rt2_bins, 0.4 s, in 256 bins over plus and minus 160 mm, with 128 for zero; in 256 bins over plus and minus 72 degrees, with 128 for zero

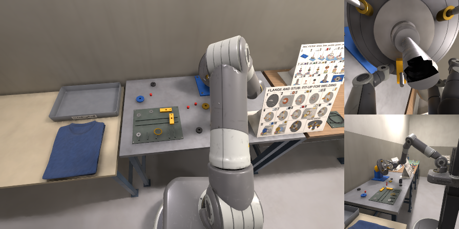R 798 -223 1040, 89 0 -46, 41 -45 79, 37, tips 0 -32 176, 30 118 162, 0 29 178, -30 120 161. Base. Head 0 54. Camera 14 156 1694, 59 0 -81, 0 -100 0

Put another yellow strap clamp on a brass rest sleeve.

0 91 131 143 131 131 127 192 128 128 128 128 129 127 128 128 128 128 130 127 128 128 128 128 128
